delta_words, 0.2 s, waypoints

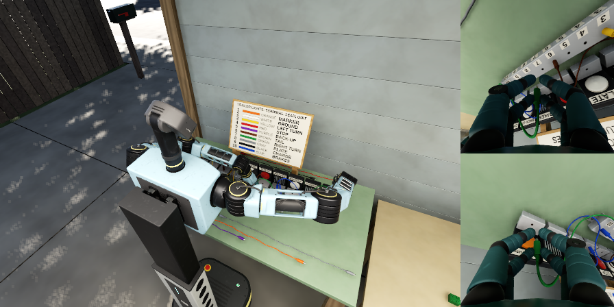R 410 1007 750, -3 95 32, -100 -4 1, 4, tips 19 -10 131, 19 10 131, -19 11 132, -19 -12 132. L 42 1007 858, 27 95 16, -39 -4 92, 4, tips 19 10 131, 19 -10 131, -19 -11 131, -19 11 131. Base. Camera 1154, -6 66 75, 100 9 0

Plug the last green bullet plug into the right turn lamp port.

R right 11 down 46 away 25 cw 5 open 1t500500500i500500500m500478489r500522489 L right 13 down 45 away 24 ccw 5 open 1t500501500i500499500m500536476r500464476 B500500500
